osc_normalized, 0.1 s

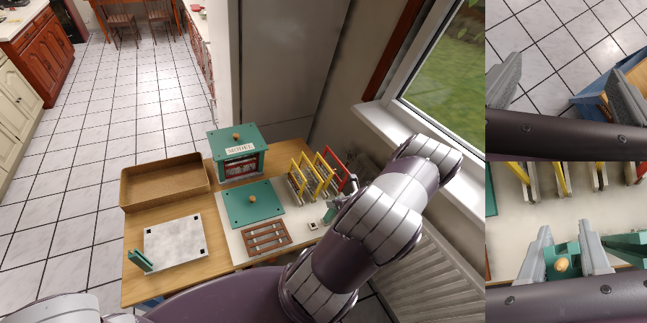R 321 -492 932, 54 0 -84, 1 -100 0, 29. L 132 436 1031, 47 49 -73, 72 -69 0, 94. Base. Camera 15 -24 1676, 63 -19 -75, -29 -96 0

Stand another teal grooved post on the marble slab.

[-0.002, -0.002, 0.028, 0.000, 0.000, 0.000, 0.79, 0.000, 0.000, 0.000, 0.000, 0.000, 0.000, -1.00, 0.000, 0.000, 0.000]
